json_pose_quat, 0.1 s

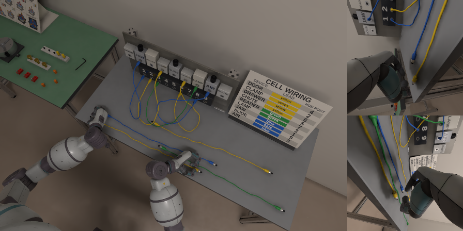R 662 -247 47, 5 -79 -62, 100 1 8, 6, tips 24 39 133, 27 77 136, 9 55 92. L 657 413 45, 3 79 -61, -100 -1 -7, 6, tips 25 -39 133, 27 -77 136, 9 -55 93. Base. Camera 365 -266 1279, 37 20 -91, 46 -89 0
{"right": {"position": [0.662, -0.247, 0.047], "rotation": [0.334, 0.646, 0.625, -0.284], "gripper": 0.006, "thumb": [0.024, 0.039, 0.133], "index": [0.027, 0.077, 0.136], "middle": [0.009, 0.055, 0.092]}, "left": {"position": [0.657, 0.413, 0.045], "rotation": [0.332, -0.650, 0.619, 0.290], "gripper": 0.006, "thumb": [0.025, -0.039, 0.133], "index": [0.027, -0.077, 0.136], "middle": [0.009, -0.055, 0.093]}, "base": [0.000, 0.000, 0.000]}

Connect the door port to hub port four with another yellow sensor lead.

{"right": {"position": [0.662, -0.248, 0.043]}, "left": {"position": [0.657, 0.414, 0.042], "gripper": 0.007, "middle": [0.009, -0.055, 0.092]}}
